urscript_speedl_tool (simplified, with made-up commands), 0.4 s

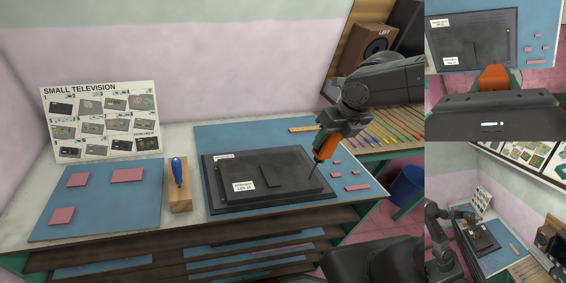R 320 394 446, -4 98 19, 98 1 17, 42. Base. Camera 637, 0 66 75, 100 0 0

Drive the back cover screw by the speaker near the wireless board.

speedl(in_tool([-0.007, 0.133, 0.037, 0.00, 0.00, 0.01]), a=5)
rq_move(181)
set_base([0.000, 0.000, 0.000])
